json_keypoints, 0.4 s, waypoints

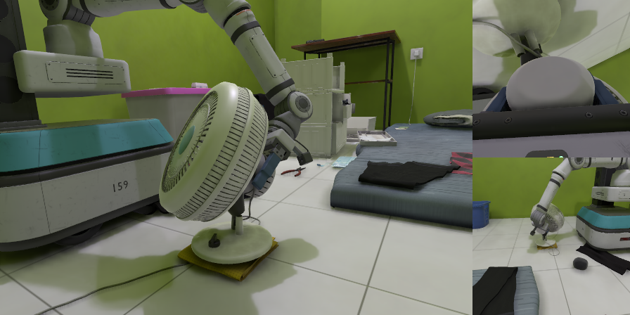R 47 -572 148, -78 13 -61, -39 -87 31, 87. Camera -417 -866 309, 81 55 -19, 55 -83 -5
{"arm": {"points": [140.7, -587.8, 221.0, 67.5, -525.6, 131.4, 25.9, -618.2, 165.0]}}

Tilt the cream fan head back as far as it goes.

{"arm": {"points": [141.8, -588.1, 222.1, 66.0, -529.4, 134.9, 28.2, -614.1, 165.5]}}
